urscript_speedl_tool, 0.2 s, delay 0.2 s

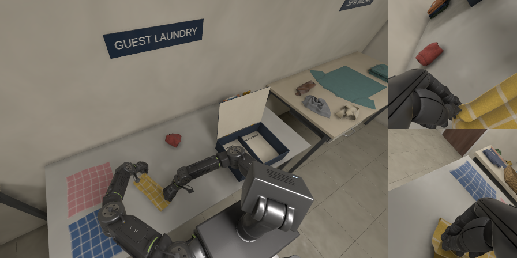R -83 1040 334, -1 100 0, -82 -1 -58, 0, tips 11 36 105, 19 43 106, 3 41 107, -10 38 102, -23 40 92. L -256 1043 494, 3 100 -1, -54 1 -84, 0, tips 12 -44 102, 19 -44 106, 3 -41 105, -11 -38 102, -23 -40 92. Base. Camera 1116, 4 77 64, 100 -5 0

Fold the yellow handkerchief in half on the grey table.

speedl(in_tool([0.000, 0.075, -0.070, 0.03, 0.00, -0.04]), a=5) # right
rq_move(255) # right
set_thumb([0.000, 0.000, 0.000]) # right
set_index([0.000, 0.000, 0.000]) # right
set_middle([0.000, 0.000, 0.000]) # right
set_ring([0.000, 0.000, 0.000]) # right
set_little([0.000, 0.000, 0.000]) # right
speedl(in_tool([-0.028, 0.099, -0.044, -0.03, -0.01, -0.08]), a=5) # left
rq_move(254) # left
set_thumb([0.000, 0.000, 0.000]) # left
set_index([0.000, 0.000, 0.000]) # left
set_middle([0.000, 0.000, 0.000]) # left
set_ring([0.000, 0.000, 0.000]) # left
set_little([0.000, 0.000, 0.000]) # left
set_base([0.000, 0.000, 0.00])
